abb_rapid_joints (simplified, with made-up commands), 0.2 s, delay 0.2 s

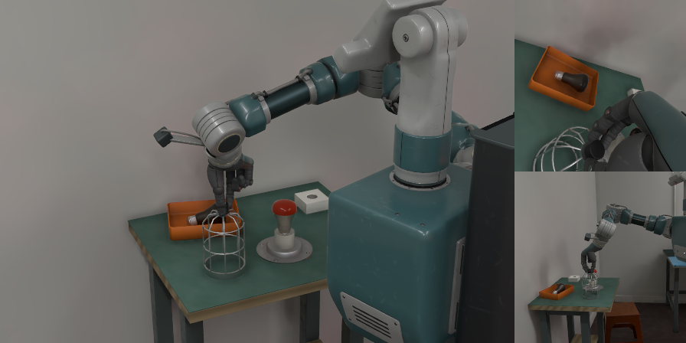R joints 109 25 -108 105 75 -99 127, 539 -64 140, 0 0 -100, 64 -77 0, 15, tips 15 29 124, 24 60 126, 6 59 125, -10 40 66, -21 39 59. Torso joints 534. Camera -570 863 862, 67 -61 -41, -68 -73 -1
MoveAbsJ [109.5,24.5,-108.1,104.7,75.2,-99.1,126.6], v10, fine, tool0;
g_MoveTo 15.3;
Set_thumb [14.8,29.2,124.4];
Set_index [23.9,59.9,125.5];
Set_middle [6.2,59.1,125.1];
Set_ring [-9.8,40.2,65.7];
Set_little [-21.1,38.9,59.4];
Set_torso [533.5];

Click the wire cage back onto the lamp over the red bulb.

MoveAbsJ [112.7,25.1,-106.6,104.4,77.6,-100.0,123.1], v150, fine, tool0;
g_MoveTo 0.3;
Set_thumb [15.9,40.4,121.9];
Set_index [22.9,52.9,123.9];
Set_middle [6.2,55.1,123.1];
Set_ring [-9.8,40.2,60.5];
Set_little [-20.1,39.3,55.1];
